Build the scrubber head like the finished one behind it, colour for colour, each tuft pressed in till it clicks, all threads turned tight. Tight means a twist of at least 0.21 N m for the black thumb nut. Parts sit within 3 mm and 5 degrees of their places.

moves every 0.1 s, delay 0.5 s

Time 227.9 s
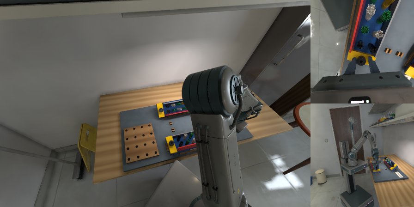C550 R600654326500600500442500582035e533546295 E540550

R501500500500442500500
R500500500500443500500
R500500499500443500500
R500500499500443500500
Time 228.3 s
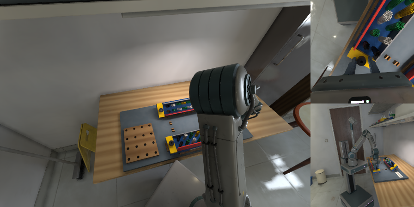C550 R600654325500600500411500545035e539542291 E540550

R500500500500442500500
R500500500500442500500
R500499500501442500500
R500499499500443500500e514495492
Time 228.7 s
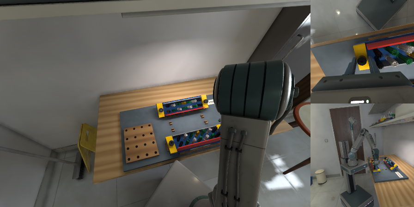C550 R600654325500600500409500459035e547537286 E540550

R500499499500443500500
R500500500500442500500
R501500500500442500500
R501500500500442500500
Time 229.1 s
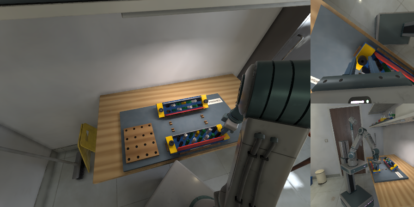C550 R600654325500600500466500406035e555534281 E540550

R500500500500443500500
R500500500500443500500
R500500499500443500500
R500500500500442500500
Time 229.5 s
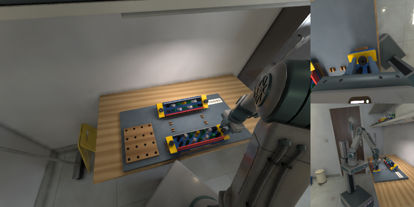C550 R600654325500600500543500410035e560532278 E540550

R500500500500442500500
R500500500500442500500
R500500500500443500500e509500496
R501500500500443500500
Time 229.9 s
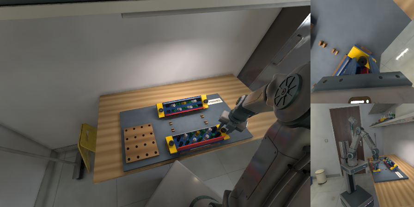C550 R600654325500600500595500467035e566531275 E540550

R500500500500442500500
R501500499500442500500
R500500499500442500500
R500500500500443500500
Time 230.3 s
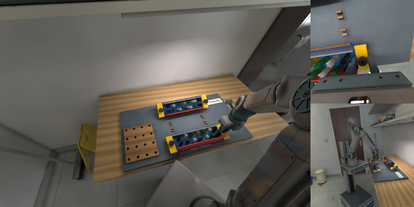C550 R600654326500600500593500536035e571531273 E540550

R500500500500443500500
R500500500500442500500
R500500500500442500500
R500500500500444500500
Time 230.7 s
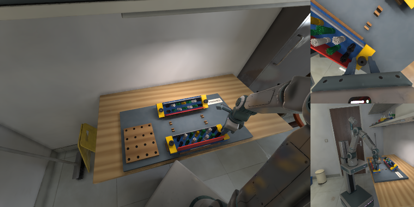C550 R600654325500600500539500592035e575531271 E540550

R500500500500451500500
R500500499500461500500e506501498
R500500500500477500500
R500500500
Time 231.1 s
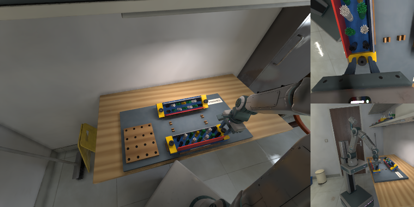C550 R600654326500600500462500592035e580531268 E540550

hold
R500500500500501500465
R500500500
hold
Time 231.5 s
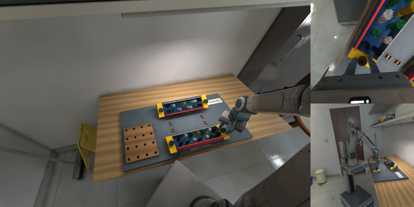C550 R600654325500600500419500559035e583531267 E540550

hold
hold
hold
R500500500500523500500
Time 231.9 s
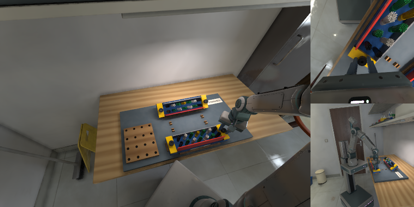C550 R600654326500600500419500558027e583531267 E540550

R500500500500546500500
R500500500500559500500
R500500500500559500500
R500500500500560500500
R500500500500560500500
R500500500500560500500
R500500500500560500500
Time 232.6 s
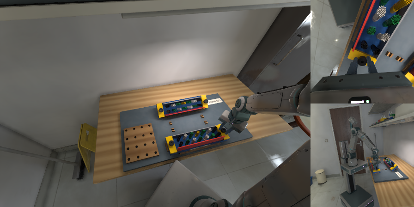C550 R600654325500600500456500590027e580531268 E540550

R500500501500560500500e485500507
R500500501500560500500
R500500501500560500500
R500500501500560500500
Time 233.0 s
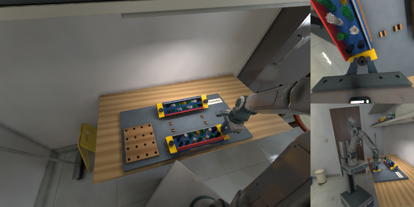C550 R600654325500600500526500596027e576531271 E540550

R500500501500560499500
R500500501500560499500
R500500501500560500500
R500500501500560500500
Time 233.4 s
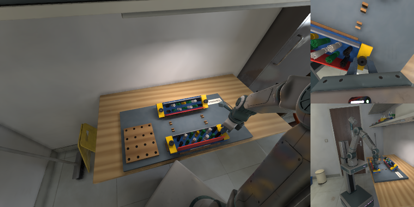C550 R600654325500600500593500536027e571531273 E540550

R500500501500560500500e483503508
R500500501500560500500
R500500501500560500500
R500500501500560500500
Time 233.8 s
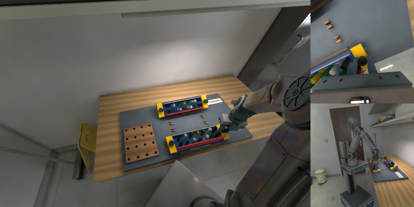C550 R600654325499600500590500456027e566531276 E540550

R500500501500560500500
R500500501500560500500
R500500501500560500500
R499500501500560500500
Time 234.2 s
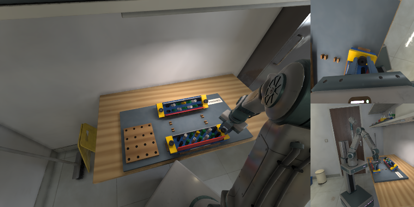C550 R600654325500600500528500404027e560532279 E540550

R499499501500560500500e479508513
R499499501500560501500
R499499501500560501500
R499500501500560501500
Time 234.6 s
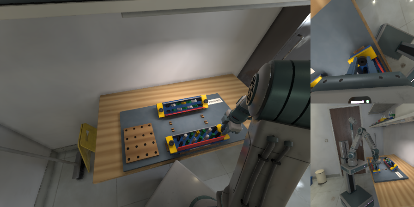C550 R600654325500600500458500409027e554534282 E540550

R499500501499559501500
R499499501500559501500
R499499501500560501500e476518515
R499499501500557501500
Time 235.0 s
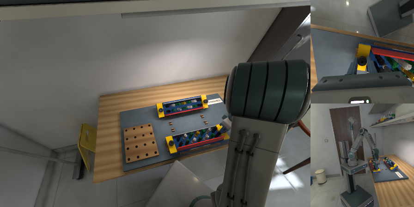C550 R600655325500600501402500480027e546538287 E540550

R500500500500500500500
hold
hold
hold
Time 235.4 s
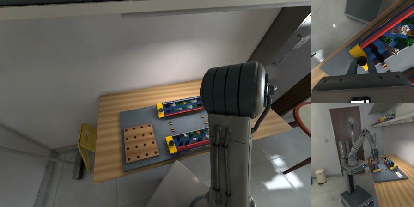C550 R600655325500600500413500549027e537543292 E540550

hold
R499500499500500500500
R498500500500503500500
R497500500500507500500
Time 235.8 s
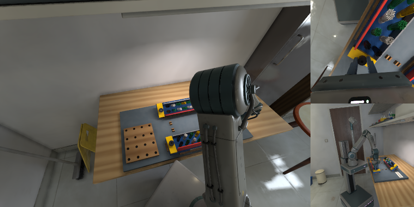C550 R600654325501600500419500558026e537544293 E540550

R497499500500510500500
R497499500500510501500
hold
hold
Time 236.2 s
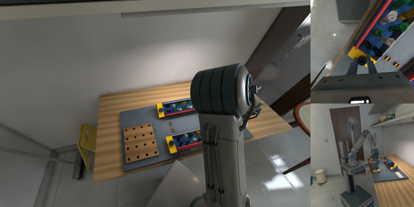C550 R601654325501600501419500558026e537544292 E540550

hold
R498500500500505501500
R498500500500510501500
R498500500500513501500
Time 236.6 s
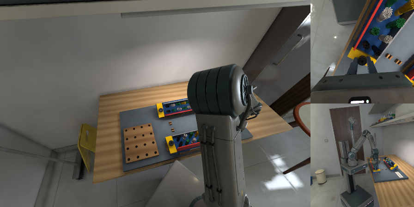C550 R600654325501600501427500568026e535544293 E540550

R498500500500512500500
R498500500500508500500
hold
hold
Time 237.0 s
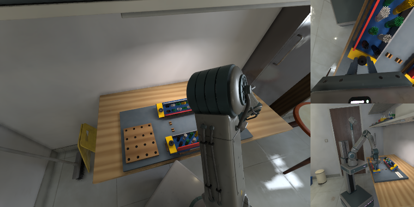C550 R600654325501600500432500573025e535545294 E540550

R497500501500506501500
R497500501500511501500e492508506
R497500501500510501500
hold
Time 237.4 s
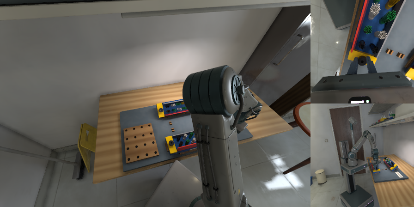C550 R600654325501600501440500580025e533546294 E540550

hold
R500500500500500500500
hold
hold
